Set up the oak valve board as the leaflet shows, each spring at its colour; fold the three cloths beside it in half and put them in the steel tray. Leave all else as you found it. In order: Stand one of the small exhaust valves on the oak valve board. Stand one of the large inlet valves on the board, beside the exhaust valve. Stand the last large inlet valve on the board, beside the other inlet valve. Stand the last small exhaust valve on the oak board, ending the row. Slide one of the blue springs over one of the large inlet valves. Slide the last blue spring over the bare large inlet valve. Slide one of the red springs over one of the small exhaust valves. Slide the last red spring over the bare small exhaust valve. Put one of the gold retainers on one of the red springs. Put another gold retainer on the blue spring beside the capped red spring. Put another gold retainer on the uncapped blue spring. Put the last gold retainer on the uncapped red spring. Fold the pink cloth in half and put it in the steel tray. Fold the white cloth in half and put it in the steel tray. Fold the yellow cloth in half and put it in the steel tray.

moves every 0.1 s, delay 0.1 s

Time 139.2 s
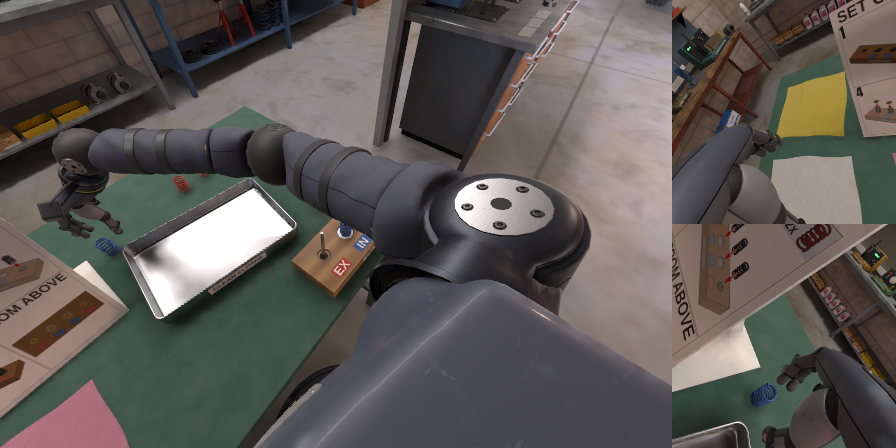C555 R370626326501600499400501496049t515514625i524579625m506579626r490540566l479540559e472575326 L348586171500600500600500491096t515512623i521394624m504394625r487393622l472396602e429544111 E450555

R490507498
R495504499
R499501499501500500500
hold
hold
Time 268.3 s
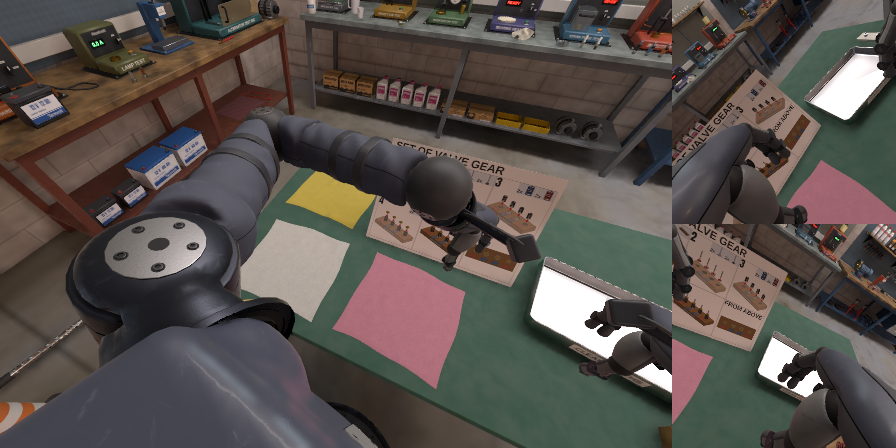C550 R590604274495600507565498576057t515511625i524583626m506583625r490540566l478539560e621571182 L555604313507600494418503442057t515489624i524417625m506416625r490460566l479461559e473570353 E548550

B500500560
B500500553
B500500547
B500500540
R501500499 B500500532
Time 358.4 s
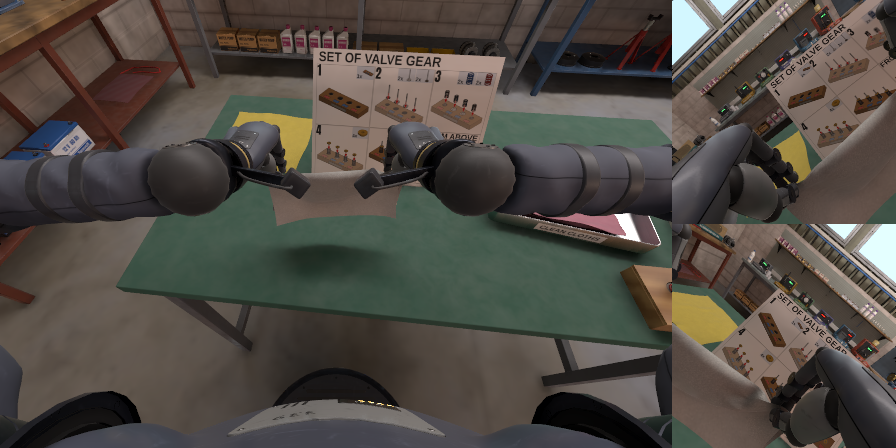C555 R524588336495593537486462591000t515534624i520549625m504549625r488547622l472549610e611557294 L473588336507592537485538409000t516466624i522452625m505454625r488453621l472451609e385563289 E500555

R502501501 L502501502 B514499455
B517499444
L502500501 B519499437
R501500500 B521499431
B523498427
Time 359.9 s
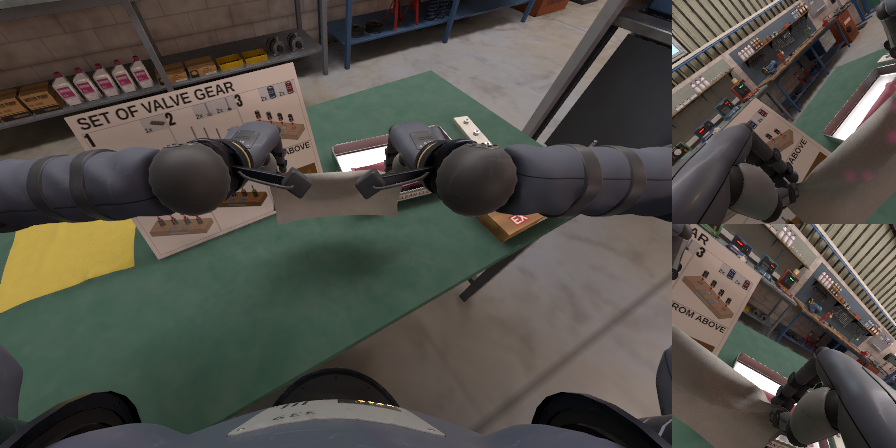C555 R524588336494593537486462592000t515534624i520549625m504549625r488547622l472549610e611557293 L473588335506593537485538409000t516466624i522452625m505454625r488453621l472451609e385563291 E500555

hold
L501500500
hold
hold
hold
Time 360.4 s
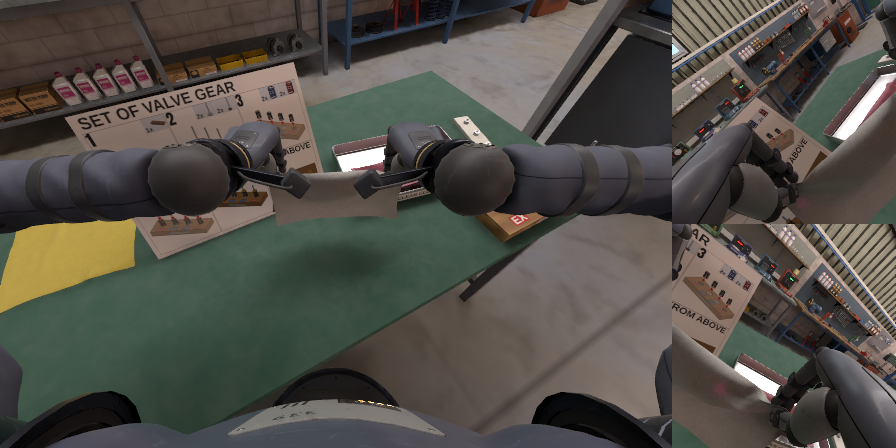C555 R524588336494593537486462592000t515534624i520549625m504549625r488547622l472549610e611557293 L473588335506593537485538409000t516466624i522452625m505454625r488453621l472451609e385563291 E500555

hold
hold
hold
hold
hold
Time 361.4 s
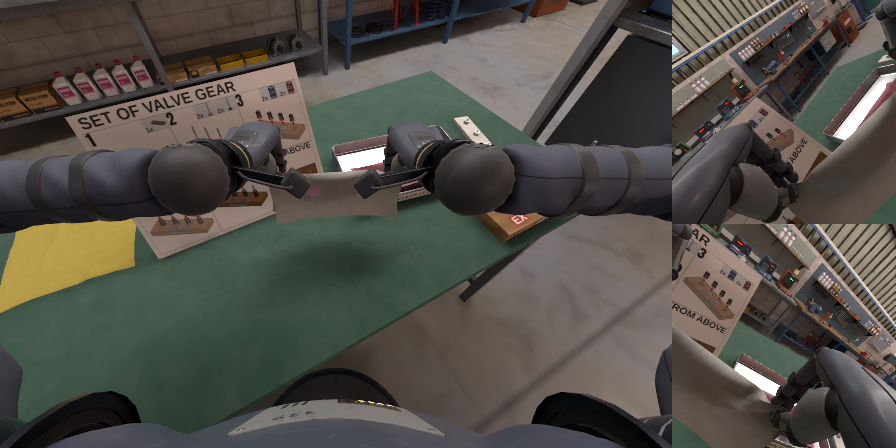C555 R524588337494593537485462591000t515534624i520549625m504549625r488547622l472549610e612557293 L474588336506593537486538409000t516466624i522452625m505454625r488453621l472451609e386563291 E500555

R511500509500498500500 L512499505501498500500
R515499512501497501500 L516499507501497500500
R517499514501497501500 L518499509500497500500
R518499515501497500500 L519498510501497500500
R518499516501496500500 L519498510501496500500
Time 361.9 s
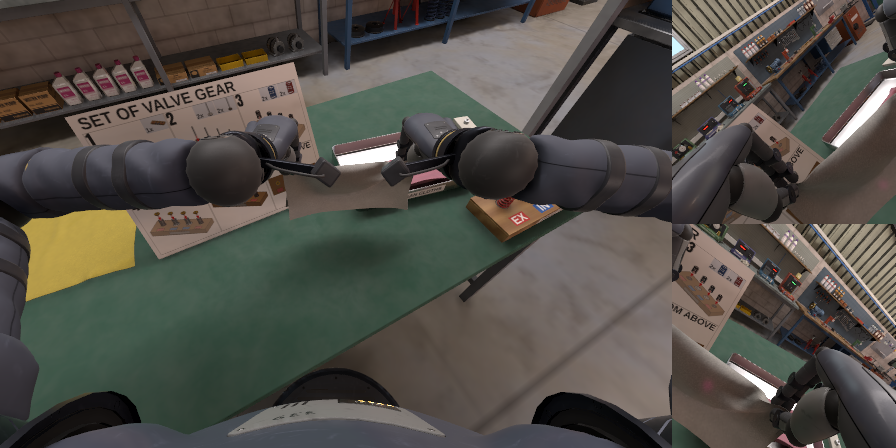C555 R532588343492592538481461590000t515534624i520549625m504549625r488547622l472549610e619557284 L482587340505592539490539408000t516466624i522452625m505454625r488453621l472451609e396564300 E500555

R519499516501496500500 L519499510501496500500
R519499516501497501500 L519499510501497500500e525496514
R519499516501497501500 L519499510501497500500
R519499516501497500500 L519498510501496500500
R518499516501497500500e509494487 L519498510501496500500
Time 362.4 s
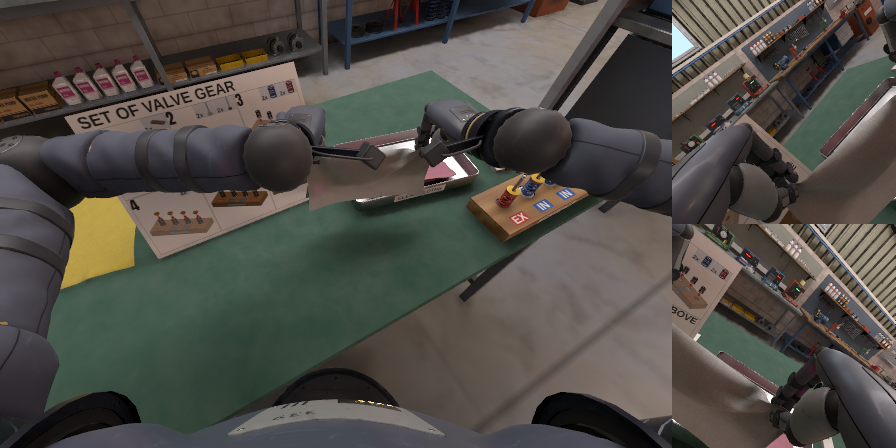C555 R543587353489592539475460588000t515534624i520549625m504549625r488547622l472549610e626557275 L493586347502592540497540408000t516466624i522452625m505454625r488453621l472451609e410563307 E500555

R518500516501497501500 L519498510501497500500
R519499516501496501500 L520499510501497500500
R519500515500496500500 L520499510501497500500
R519499516501497500500 L519498510501497500500
R518499516501497500500 L519498511501497500500
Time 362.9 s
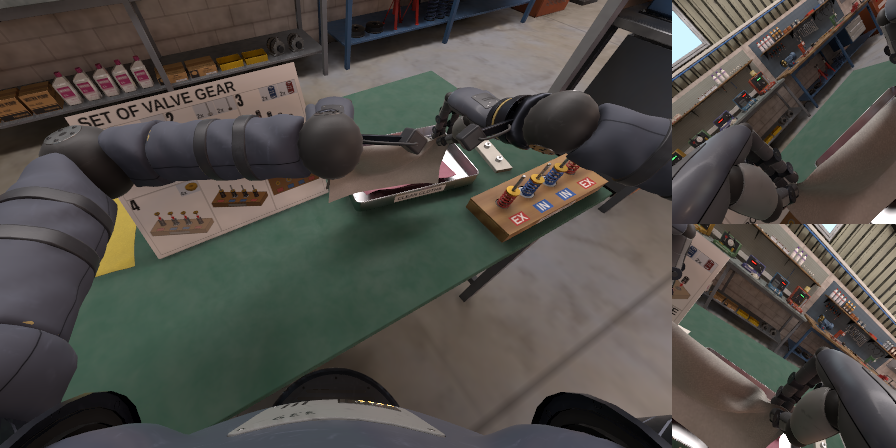C555 R553587362486591539469459586000t515534624i520549625m504549625r488547622l472549610e629555270 L504586352499591541502541409000t516466624i522452625m505454625r488453621l472451609e423563312 E500555

R518499516501497500500 L519499510501496500500
R518499516501497501500 L519499510501496500500e524495505
R518500516501497501500 L519498510501497500500
R519500516501497500500 L519497510501497500500
R519499516501497500500 L519498510501497500500
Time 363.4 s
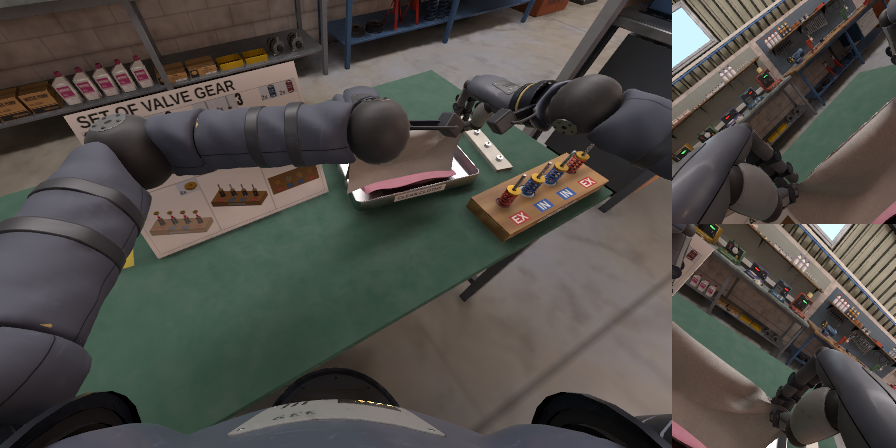C555 R563586371483590539464457583000t515534624i520549625m504549625r488547622l472549610e630554268 L514584358496590542508543410000t516466624i522452625m505454625r488453621l472451609e437561314 E500555

R518499516501496500500 L519499510501497500500
R517500516501496500500 L519499510501497500500
R514500517e497496507 L515499512501497500500
R509500518501498501500e495496511 L509499515502498500500
R502500520502499501500 L501499518502499500500
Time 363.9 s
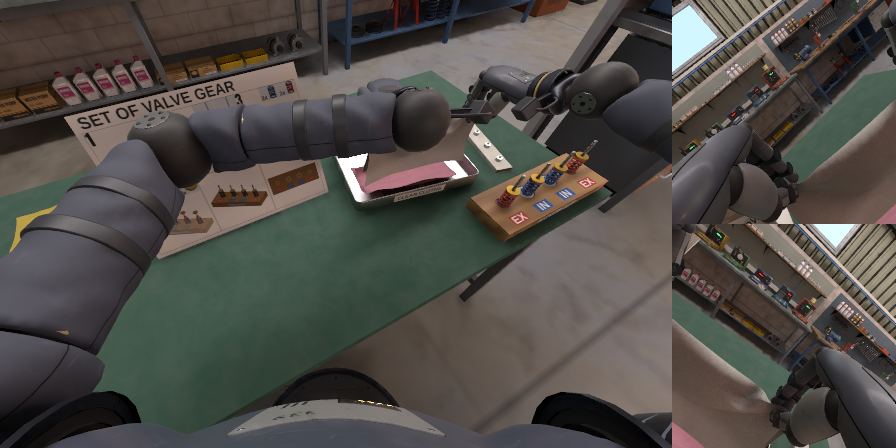C555 R570587379480590539460456580000t515534624i520549625m504549625r488547622l472549610e628553271 L522584364493590544513544411000t516466624i522452625m505454625r488453621l472451609e447561314 E500555

R496502522502500500500 L496500521502500500500
R492502523502500500500 L493500523503500500500
R492502523502500501500 L492501523
R493503523502500501500 L492500522502500500500
R493503522503500501500 L493500522503500500500e495497500
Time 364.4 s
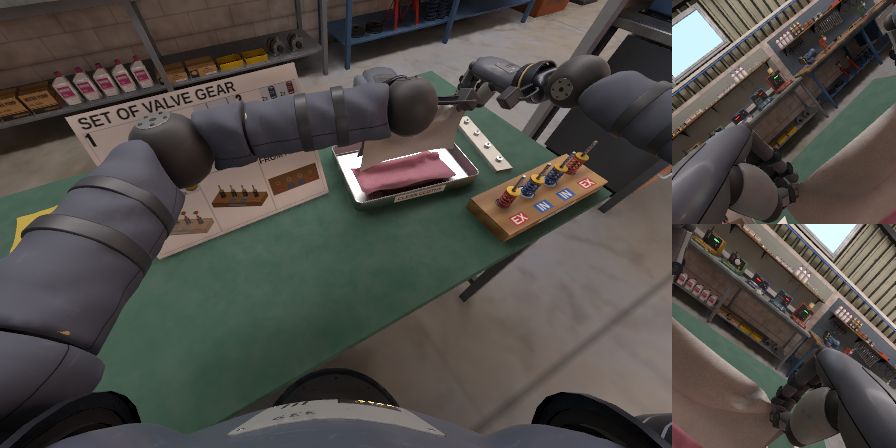C555 R567589393479588543461452579000t515534624i520549625m504549625r488547622l472549610e622555281 L519585378493588547513548413000t516466624i522452625m505454625r488453621l472451609e446561314 E500555

R493502522 L493500522e496497500
R493502523502500501500 L492500522502500500500e497499500
R493502523502500501500 L492501522503500500500e497500500
R492502523502501501500 L492500523503500500500
R493502523502501501500 L493500522502500500500
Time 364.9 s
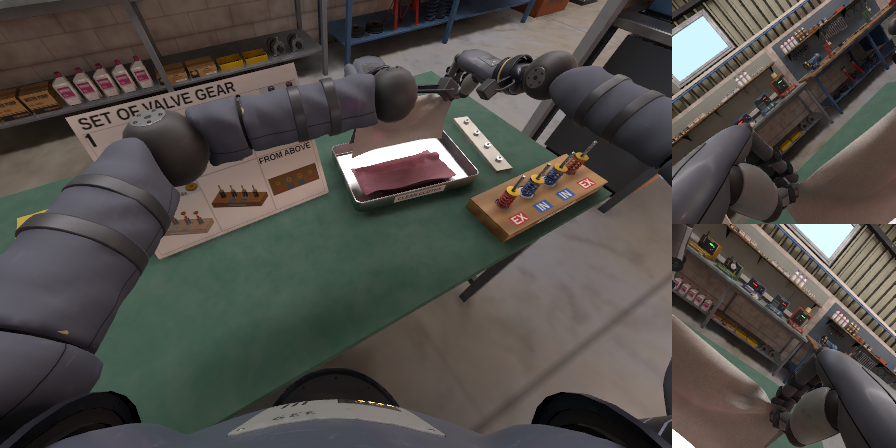C555 R563589405477586545462449577000t515534624i520549625m504549625r488547622l472549610e613558291 L515585389492586551513551415000t516466624i522452625m505454625r488453621l472451609e446560315 E500555

R493502523503500501500 L493500521502500500500
R493503521 L493502520502500500500
R494506519502500501500 L494504519502500500500
R496511513 L496509513502500500500
R498518507 L498515507
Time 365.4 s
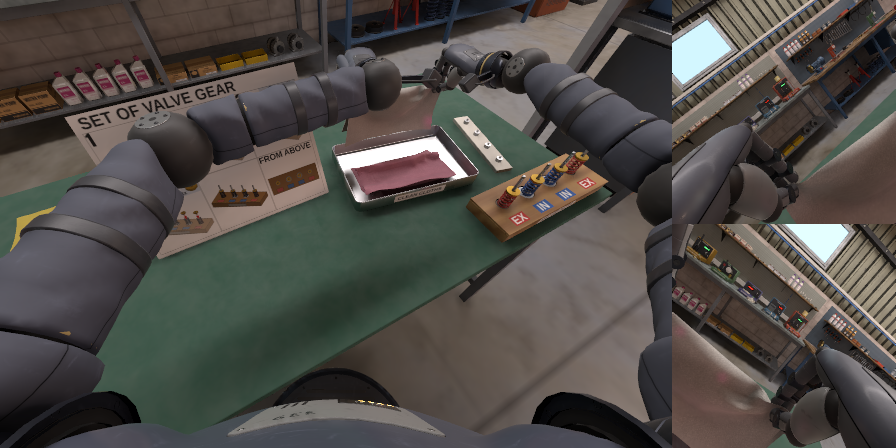C555 R560593415475584548463446575000t515534624i520549625m504549625r488547622l472549610e603564298 L512587400492584553512554417000t516466624i522452625m505454625r488453621l472451609e447561314 E500555

R499521503 L499520503
R500522500 L500522500e501508499
R500521500 L500519499
R500518500 L500516500
R499512499e498505501 L500512500
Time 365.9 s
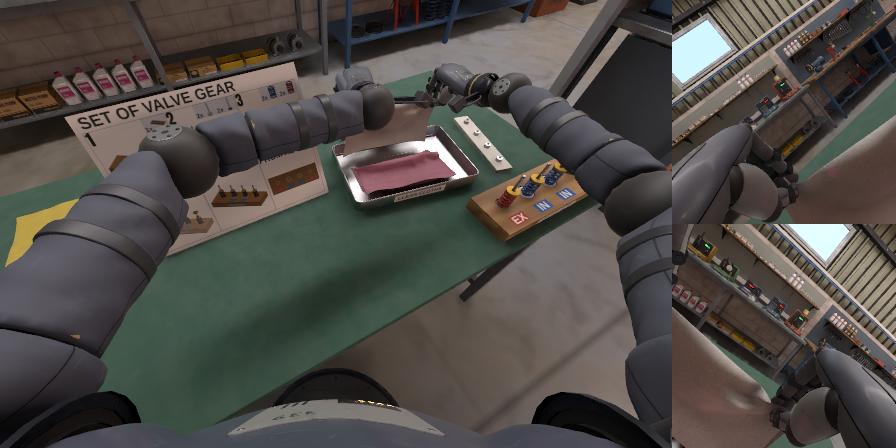C555 R559605416475584548463446575000t515534624i520549625m504549625r488547622l472549610e600572299 L512598401492584554513554417000t516466624i522452625m505454625r488453621l472451609e448566314 E500555

R500508500e499501500 L500508499
hold
hold
L500500500
hold
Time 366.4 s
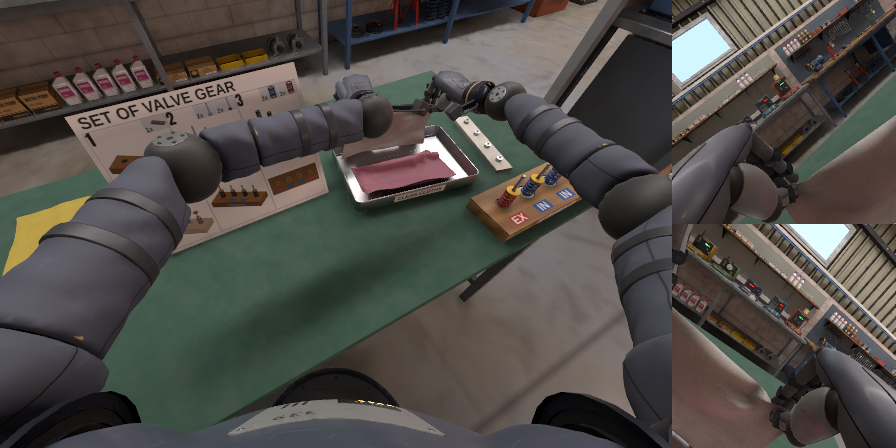C555 R559606416475584549463446575000t515534624i520549625m504549625r488547622l472549610e600572299 L512600401492584554512554417000t516466624i522452625m505454625r488453621l472451609e448567313 E500555

hold
hold
R500501497 L500500498
R501501495500500499500 L501501496
R502502493 L502502494499500500500
R503502492499500500500 L502502492
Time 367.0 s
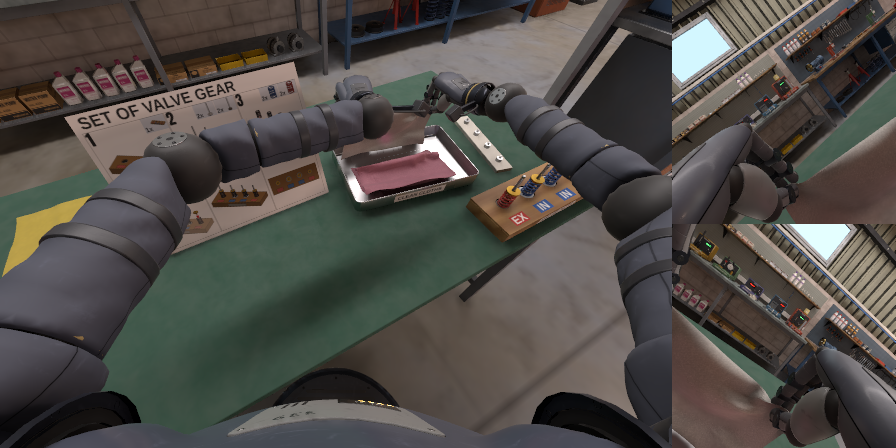C555 R560607415476584549462446575000t515534624i520549625m504549625r488547622l472549610e602571298 L512600399492584554512554417000t516466624i522452625m505454625r488453621l472451609e448568313 E500555

R503503491 L502502492499500500500
R502503491499500499500 L503502492498500500500
R502503491499500499500 L503503492
R503502492499500499500 L503503492499500500500
R503502493 L502502494
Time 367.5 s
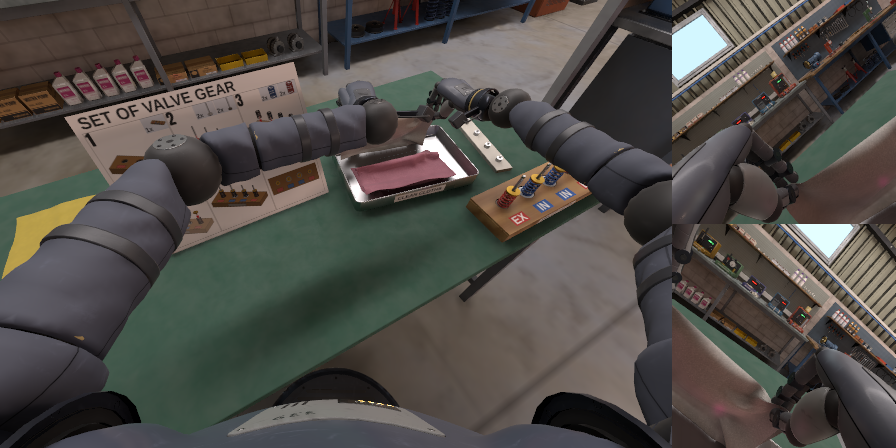C555 R561609410477585547462448576000t515534624i520549625m504549625r488547622l472549610e607570295 L514602395492585551512552415000t516466624i522452625m505454625r488453621l472451609e447569313 E500555

R501502495499500500500 L501501496
hold
hold
hold
hold
R500499498 L500499498499500500500
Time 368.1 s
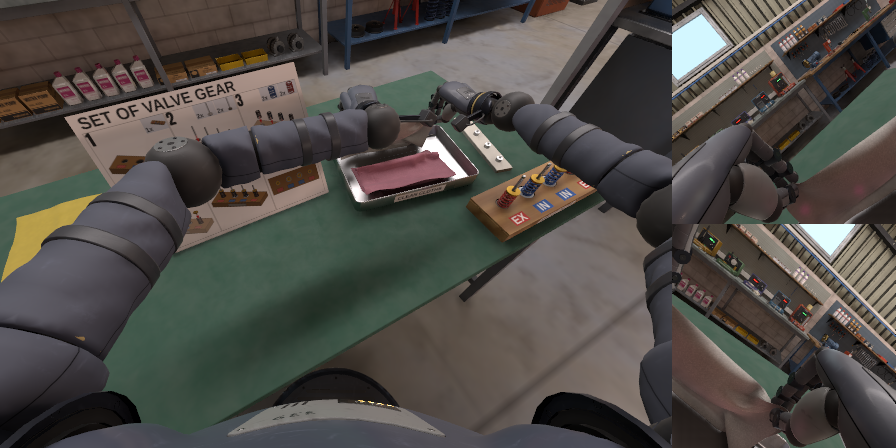C555 R562609409477586546462448577000t515534624i520549625m504549625r488547622l472549610e608569294 L514602394492586551512552415000t516466624i522452625m505454625r488453621l472451609e447569313 E500555

R501499496 L501499496
R502499494499500499500 L502499494499500500500
R503500493 L503500492499500500500
R503499492498500499500 L503500490498500500500
R503500491 L504500490e499497500
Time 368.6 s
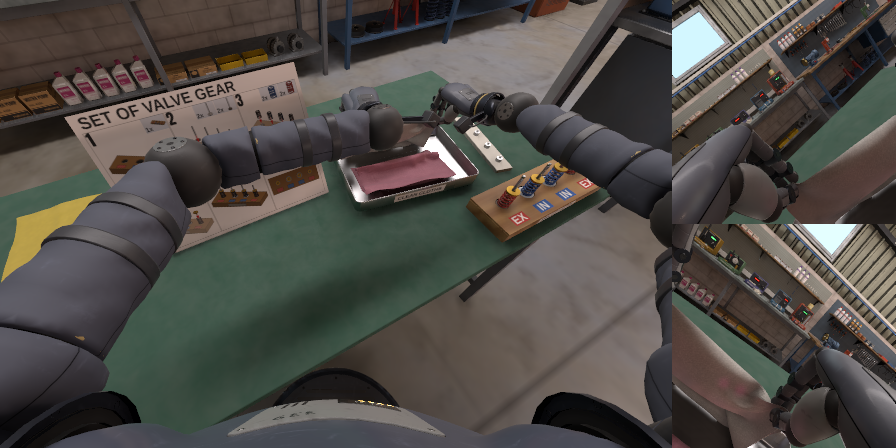C555 R563609405479587544461451578000t515534624i520549625m504549625r488547622l472549610e610567292 L515602389492587549512549414000t516466624i522452625m505454625r488453621l472451609e447569313 E500555

R503499491498500500500 L504500490498500499500
R504499491 L504500490498500499500
R503498490499500499500 L503500490498500500500
R504499491498500499500 L503500490498500500500
R503499492498500499500 L503500490498500500500
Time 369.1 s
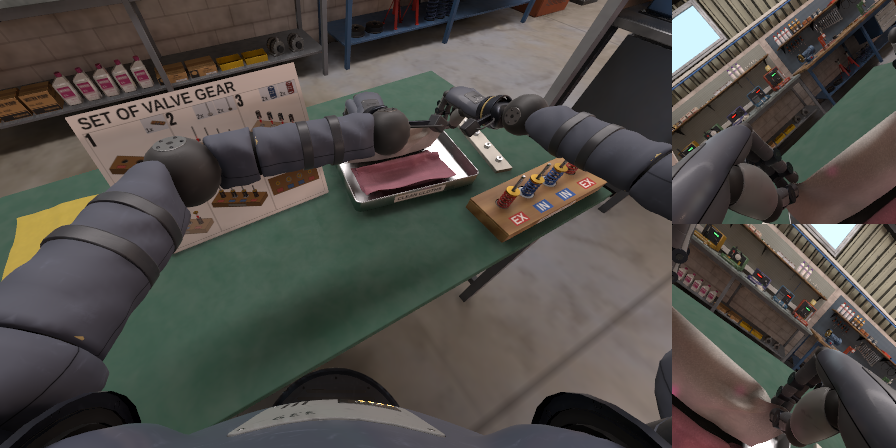C555 R565609400479588542461453579000t515534624i520549625m504549625r488547622l472549610e614564289 L517602384493588546513547412000t516466624i522452625m505454625r488453621l472451609e447569313 E500555

R502499493 L503500492
R502500495 L502500495499500500500
R501500497499500500500 L502500497
R500500498 L501500498
hold
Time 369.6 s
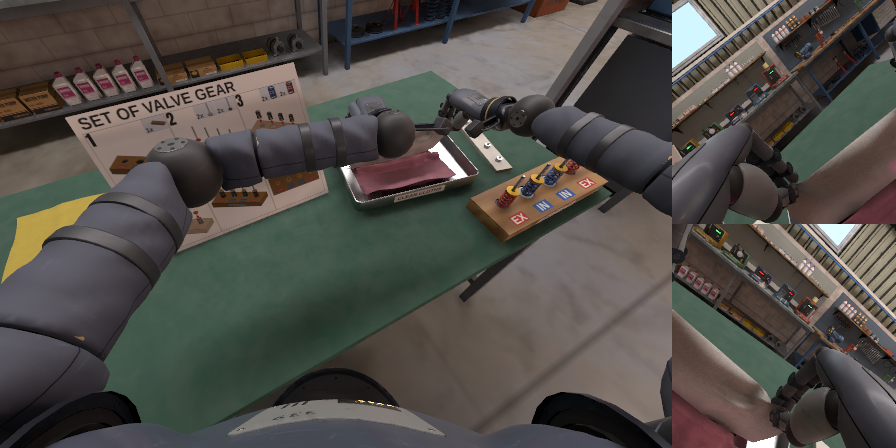C555 R566609398480589541461455580000t515534624i520549625m504549625r488547622l472549610e616563287 L518603382493589545513545412000t516466624i522452625m505454625r488453621l472451609e447569313 E500555

hold
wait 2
R500501501 L499501502
R499501502 L499502504499500499500
R499502503499500499500 L498504506
R499503504 L498505507499500500500
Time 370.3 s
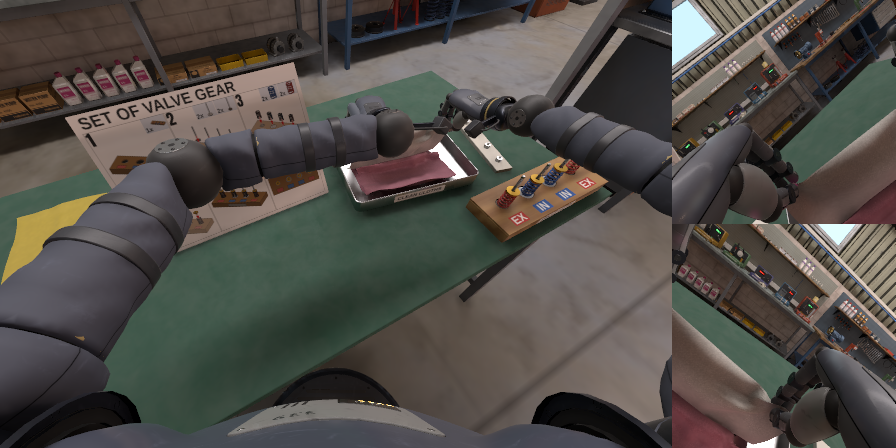C555 R566609399480589540460455580000t515534624i520549625m504549625r488547622l472549610e615563288 L518603383494590544513544411000t516466624i522452625m505454625r488453621l472451609e447570313 E500555

R499504505498500499500 L497507508498500500500
R499504506 L498507509
R498504506499499499500 L497507510498500499500
R499504505498499499500 L498506509
R500504503498500499500 L498507506498499500500
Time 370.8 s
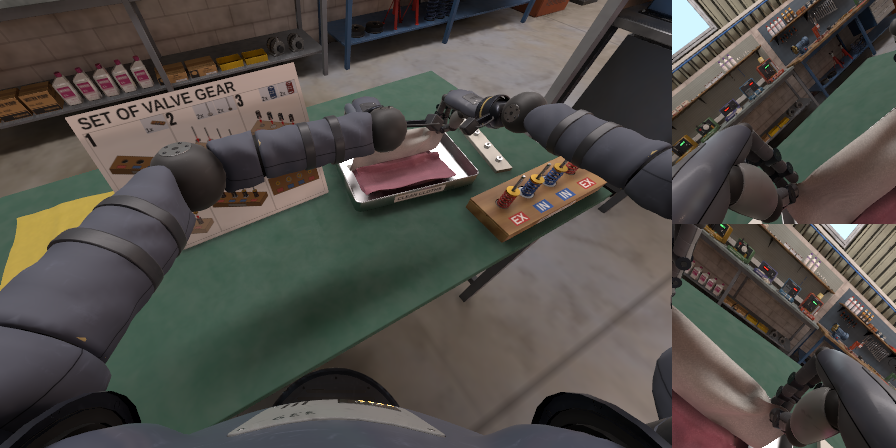C555 R565612401481591537459459581000t515534624i520549625m504549625r488547622l472549610e612565291 L517607388495591541514541410000t516466624i522452625m505454625r488453621l472451609e448571313 E500555

R500505500498500499500 L500507501498500500500
R502506496497501498500 L501507496497500499500e499499500
R503506493497501498500 L501507493496500499500
R502505492497500498500 L502507492496500500500
R502506492496500498500e502496499 L503508491496500500500
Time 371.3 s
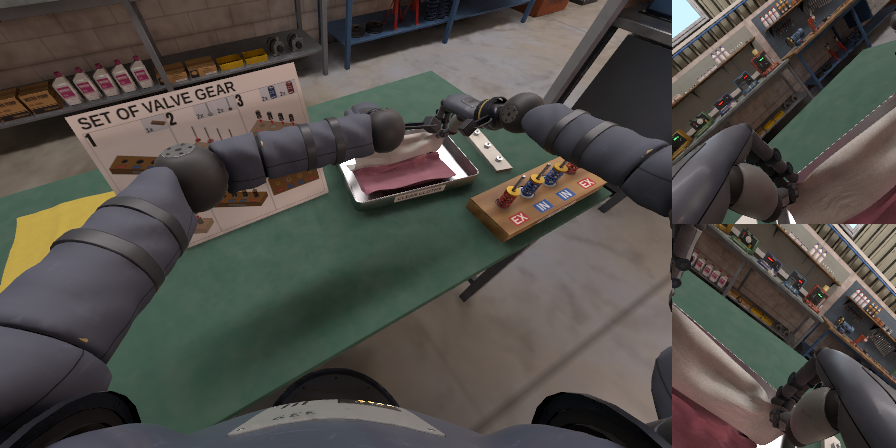C555 R566615399485593532458464584000t515534624i520549625m504549625r488547622l472549610e612564291 L517612386495594535514535408000t516466624i522452625m505454625r488453621l472451609e449572313 E500555

R502506493496500498500e502496498 L503508491497500499500
R503506493497500499500e503497497 L502508491497500499500
R502507492497500499500e503496498 L502508492496500500500
R502506492497500498500 L503508492496500500500
R502506492496500498500 L503508491496500499500
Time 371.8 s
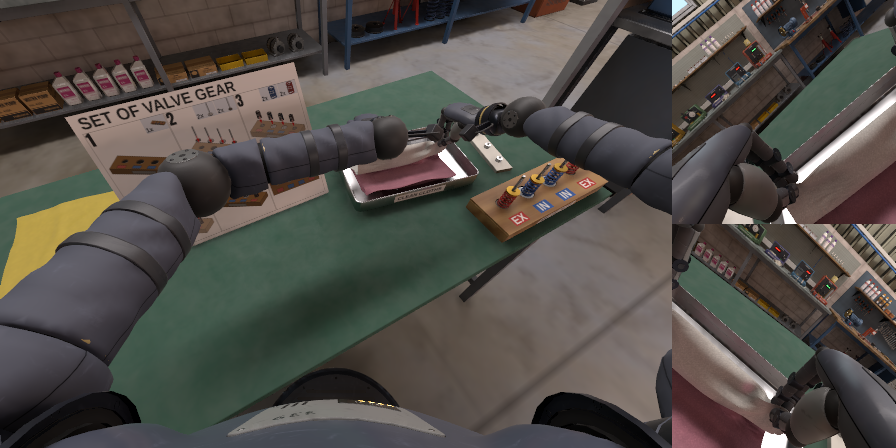C555 R568619395487596526457471586000t515534624i520549625m504549625r488547622l472549610e614562290 L519616381496596529514529405000t516466624i522452625m505454625r488453621l472451609e449574312 E500555

R503506492496500498500 L502507491496500499500
R502506493496500498500 L502507492496500500500
R502506493496500498500 L503508492496500500500
R502506492497499498500 L503508491496500499500
R502506492497499498500 L503507491496500499500
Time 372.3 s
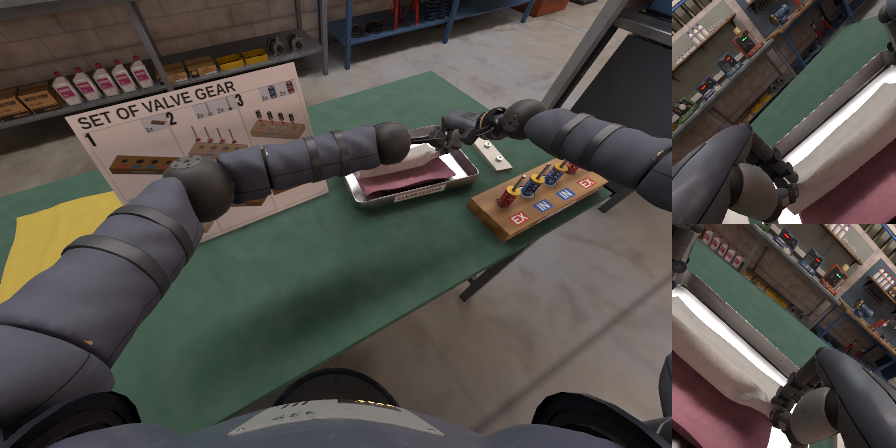C555 R569623390491598519456479587000t515534624i520549625m504549625r488547622l472549610e615561289 L521621376497598521515521403000t515466624i522452625m505454625r488453621l472451609e450576311 E500555

R502506492496500498500 L503507491496500499500
R503505492496501499500 L503508491496500499500
R503505492496500499500 L502508491496500500500
R502506492496500498500 L503507491496500500500
R501505493497500498500 L503506492496500499500
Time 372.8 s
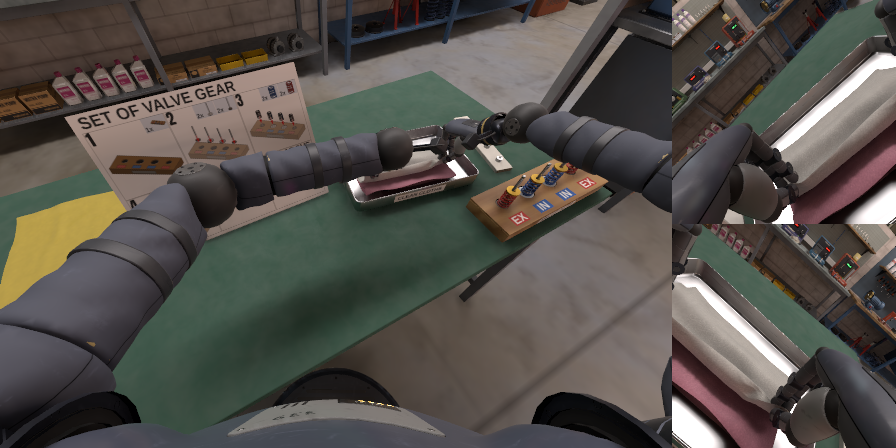C555 R571626385494599512456487589000t515534624i520549625m504549625r488547622l472549610e615561288 L522625371498599513515513402000t515466624i522452625m505454625r488453621l472451609e451578310 E500555

R502504494498500498500 L501505494497500499500
R501503496498500499500 L500504496498500500500
R500502497 L501503497
L501502498499500500500
hold
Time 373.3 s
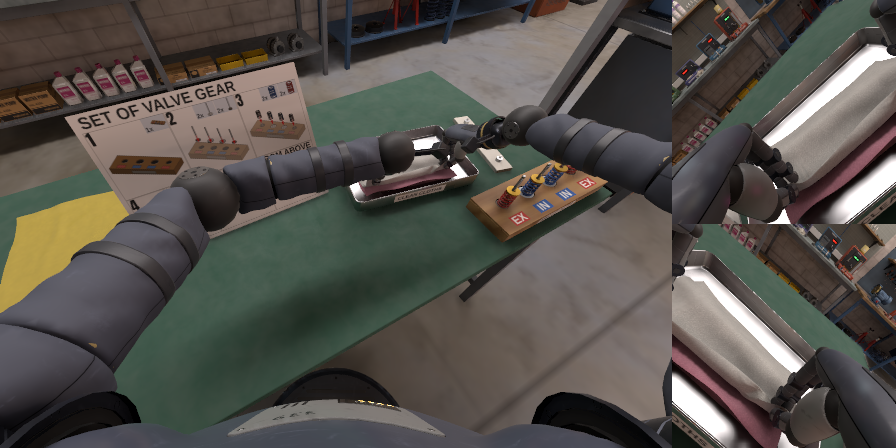C555 R571627384495599510456489589000t515534624i520549625m504549625r488547622l472549610e616561288 L523627369499599510515510402000t515466624i522452625m505454625r488453621l472451609e451580310 E500555

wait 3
L499499500
hold
hold
L499500500
hold
L500500500
hold
hold
R501500499499500499500 L500500498499500500500
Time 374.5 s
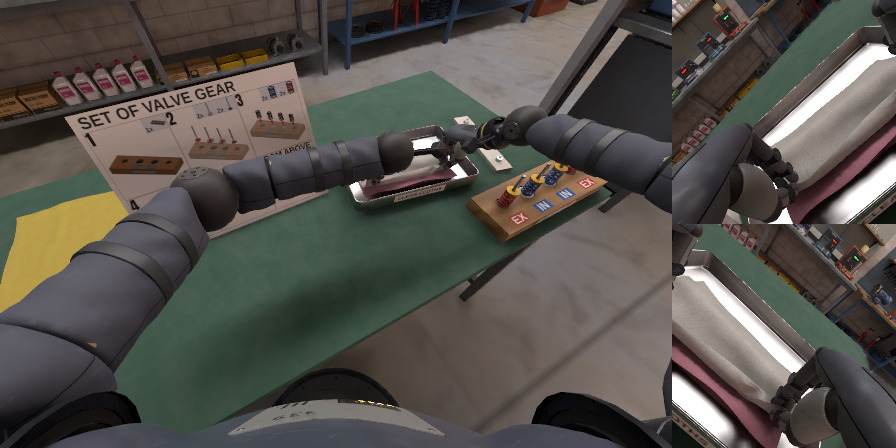C555 R571627384496599510456489589000t515534624i520549625m504549625r488547622l472549610e616561288 L523627369499600510515510402000t515466624i522452625m505454625r488453621l472451609e451580310 E500555

R501500497498500499500 L501501497e500496501
R501501496497500499500 L501502496498500500500e500494502
R501502496497500499500 L501501496497500500500e500493502
R501502497497500498500 L502502496497500499500e501494502
R501501496497500498500 L502502497497500499500e501496501
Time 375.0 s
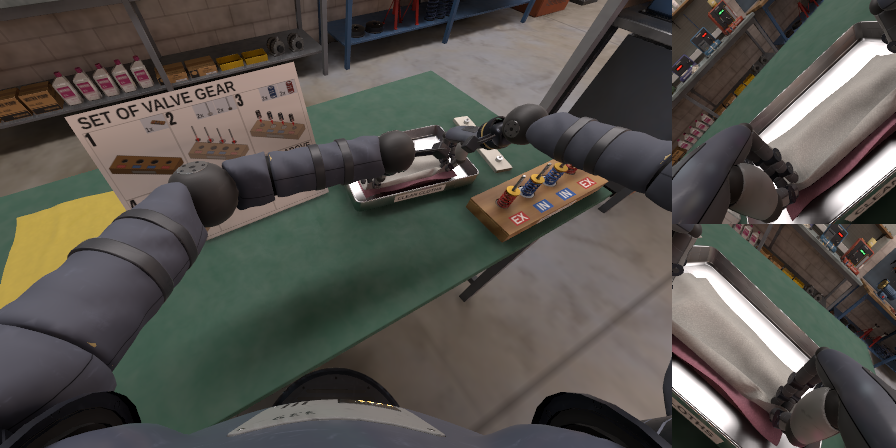C555 R572628382498600505455495589000t515534624i520549625m504549625r488547622l472549610e616560288 L523628367499600506515506401000t515466624i522452625m505454625r488453621l472451609e451577311 E500555

R500501496498500499500 L501502496497501500500
R500501497498500499500 L501501496497501500500
R501501498498500499500 L501501497
R500500499
hold
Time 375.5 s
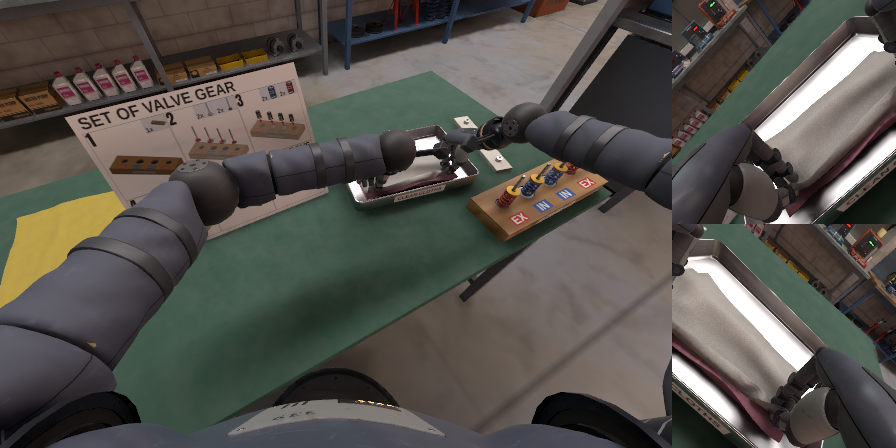C555 R572629380499600501455499589000t515534624i520549625m504549625r488547622l472549610e615560288 L524629365500600502514502401000t515466624i522452625m505454625r488453621l472451609e451577311 E500555

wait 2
Rt501513496i500491496m500497498r500501500l500501500 Lt501486496i498508497m500502498r500498501l500498500
Rt501506498i501501499m500504499r499508500l500505500 Lt500494498i499498499m499494499r499492501l499492501
Rt500498500i501512500m500512500r500513501l499514500 Lt500502500i499489500m499488499r500489500l499486501
Rt500494501i500513500m500513500r500515500l500515500 Lt500506501m499484501r500486500l500487500
Rt499492501i500514500m500511500r500511500l500510500 Lt500508501i500485500m500486501r501489500
Rt500495501i500507500m500505500r500506499l501506500 Lt500505501i500491501m500492501r500493500l501494499
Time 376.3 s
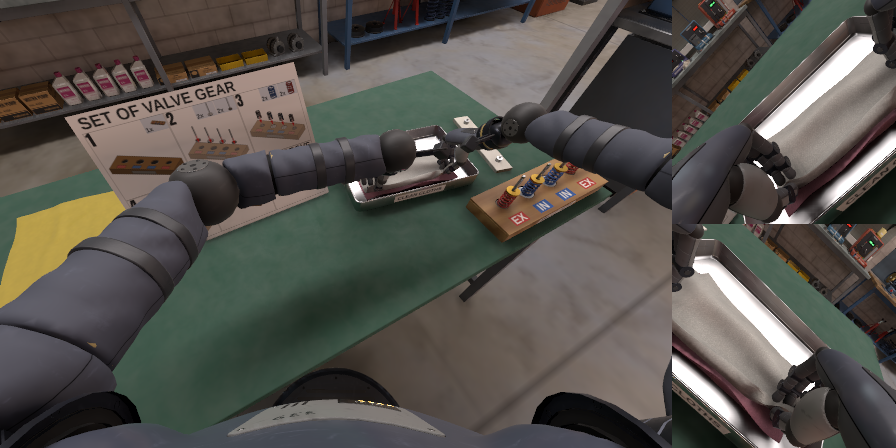C555 R572629380499600501455499589017t515531624i521561625m504563625r487562622l472564610e615560288 L524629365500600502514502401015t515469624i521441625m504438625r487438622l472437610e451577311 E500555

Lr500497500
hold
Rt500501500 Li500501500
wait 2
R500496500t500494500i500506500m500506500r500506500l500507500 L500497500t500506500i500494500m500494500r500494500l500494500
R500492500 L500493500
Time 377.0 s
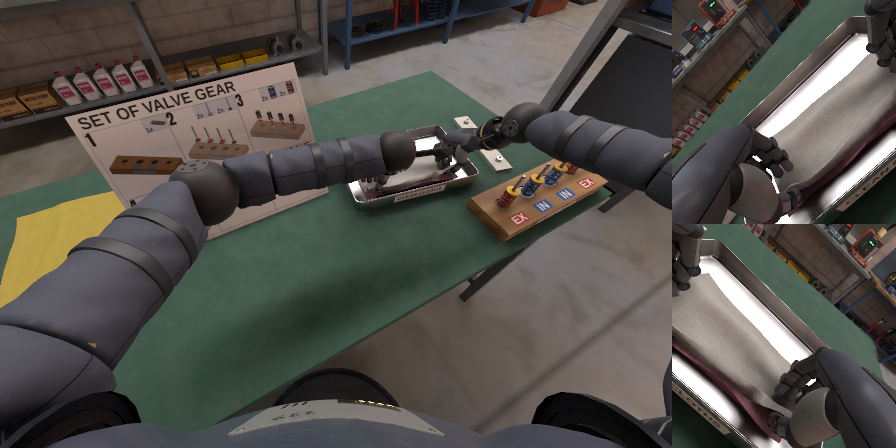C555 R572629380500600501455499589020t515529624i521564625m504565625r487565621l473567610e616559288 L524629365500600502514502401020t515471624i521436625m504435625r487435622l472433609e451577311 E500555

R500488500 L500488500r500495500
R499485500 L499484500500499500500
R499482500 L499481500
R499481499 L499481499e497484504
R499480498502500501500 L498481498501500500500e497482505
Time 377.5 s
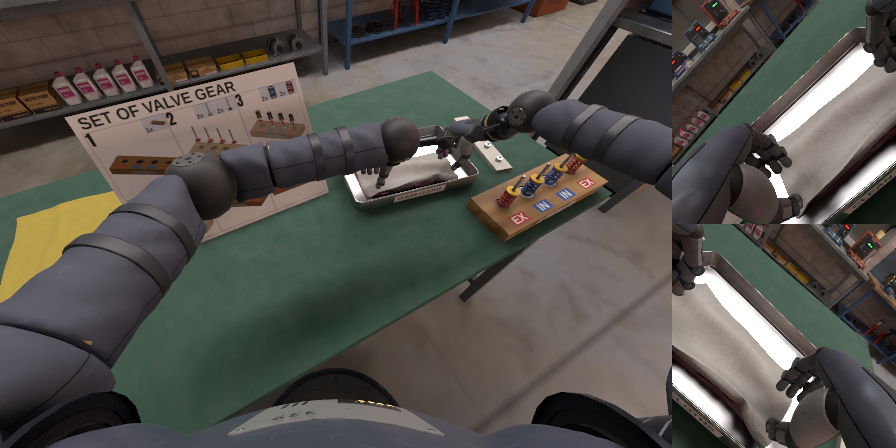C555 R572620380499600502455498589032t515523624i521570625m504570625r487571621l473573610e617556287 L524620365500600502515502401032t515477624i521430626m504430625r487429622l472428609e451572312 E500555

R498481497 L498480497502500500500
R498480497502500501500 L498480496503500500500e494486503
R497480497502500502500 L497480497503500501500e496485503
R498480497503500502500 L497480497502500501500e496488502
R498481497 L498481497502500500500
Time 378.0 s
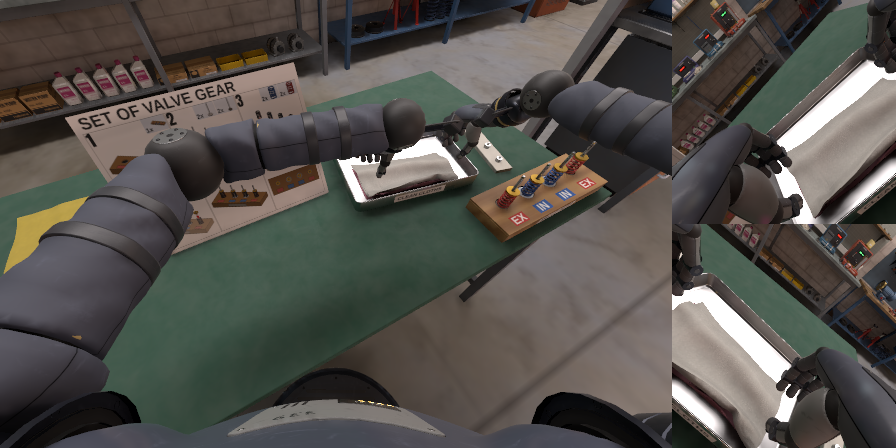C555 R571609379497600506455493589032t515523624i521570625m504570625r487571621l473573610e620553284 L522609364499600507515507401032t515477624i521430626m504429625r487429622l472428609e448564314 E500555

R498483497502500501500 L498483497502500500500
R498486497e503492495 L498485497502500501500
R499489498501500500500 L499489498
R499493499501500500500 L500493499
hold
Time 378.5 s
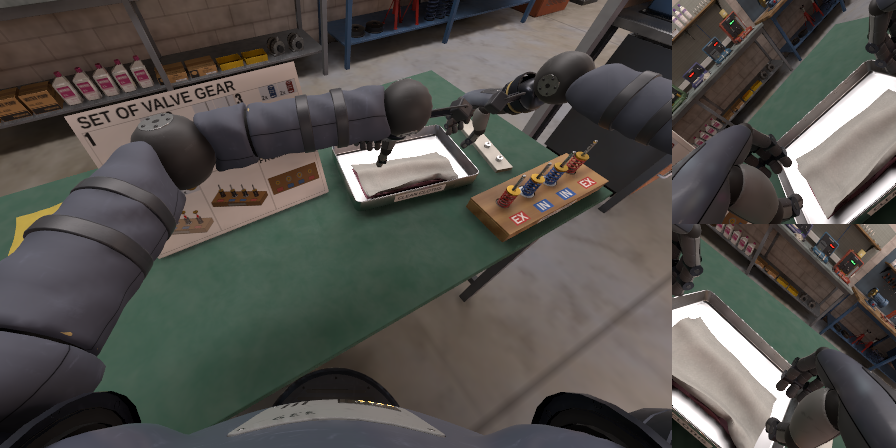C555 R570602378496600509456490589032t515523624i521570625m504570625r487571621l473573610e621549282 L522602363498600510515510402032t515477624i521430626m504429625r487429622l472428609e447561314 E500555

R500499500
hold
hold
R494498495500501501500 L494499497501502500500
R489497490500503501500 L487497494501503500500
R482496484501504500500 L480496491501504500500
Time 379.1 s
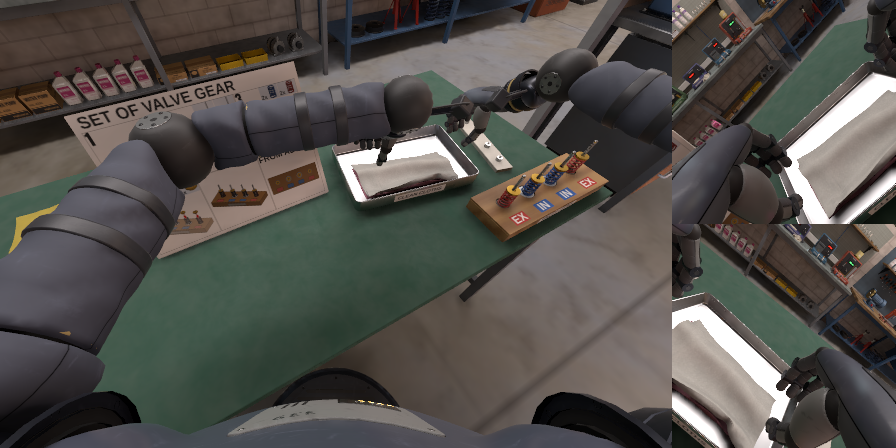C555 R568601376495599509457489590032t515523624i521570625m504570625r487571621l473573610e621549281 L520601362498599510513511401032t515477624i521430626m504429625r487429622l472428609e443561314 E500555

R477495479501505500500 L475495488501505500500e468496499
R474495475501506501500 L471495485501506500500
R472495473501506501500 L470495483501506500500
R471496471500506500500 L470497481501506500500
R471497471500505500500 L470498481500505500500
